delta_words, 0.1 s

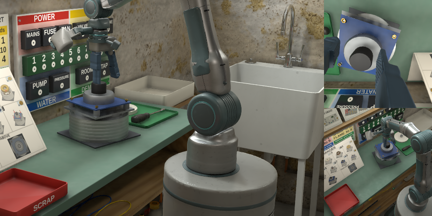R -206 414 1798, 0 100 0, -69 0 -73, 70. Base. Camera 632, 1 27 96, 100 -4 0

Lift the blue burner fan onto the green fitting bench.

R left 11 down 9 away 10 B500500500
